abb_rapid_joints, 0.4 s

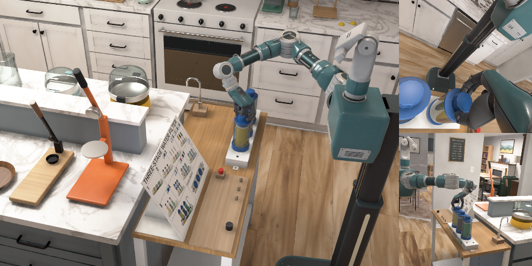R joints 104 56 -113 94 130 -97 -119, 429 -237 1075, 0 0 -100, -90 44 0, 38, tips 15 18 124, 24 71 126, 7 72 125, -10 40 66, -22 40 59. Torso joints 789. Base. Camera 416 1377 2185, 10 -79 -60, -99 -14 2
MoveAbsJ [104.0,55.9,-112.6,94.3,129.6,-96.8,-119.3], vmax, fine, tool0;
g_MoveTo 38.2;
Set_thumb [14.6,18.0,124.4];
Set_index [24.1,70.7,125.5];
Set_middle [6.6,71.6,125.1];
Set_ring [-9.8,40.0,66.2];
Set_little [-21.8,39.6,59.2];
Set_torso [788.8];
Set_base [0.0,0.0,0.0];

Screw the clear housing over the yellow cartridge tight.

MoveAbsJ [107.1,68.2,-114.3,101.8,131.6,-76.3,-87.6], vmax, fine, tool0;
g_MoveTo 18.4;
Set_thumb [19.8,63.7,106.3];
Set_index [21.2,48.6,118.3];
Set_middle [5.3,50.7,116.8];
Set_ring [-9.8,40.0,63.2];
Set_little [-20.6,39.6,56.1];
Set_torso [787.9];
